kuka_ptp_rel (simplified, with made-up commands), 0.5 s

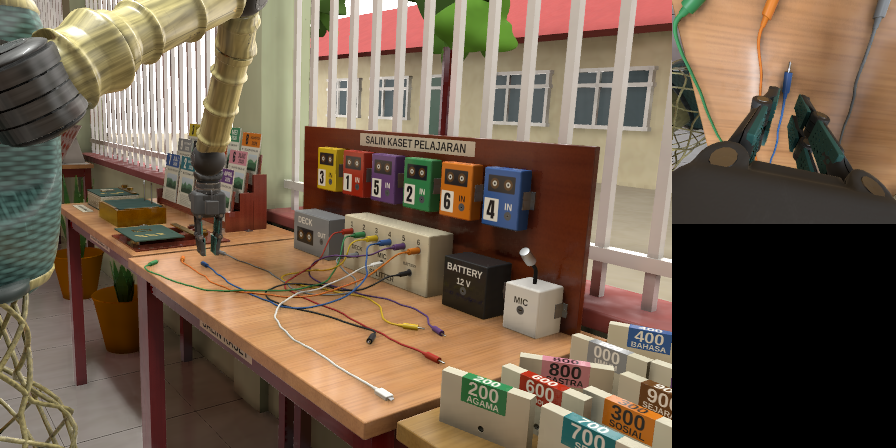R joints 119 -6 36 98 -51 -36 4, 666 136 60, 0 1 -100, 91 -42 -1, 23. Torso joints 689. Base. Camera -325 -1123 425, 76 63 -18, 64 -76 3

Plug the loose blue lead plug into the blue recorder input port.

PTP_REL {A1 -3.18, A2 -0.75, A3 -0.86, A4 -1.57, A5 -2.81, A6 0.78, A7 -5.81}
GRIP(23.4)
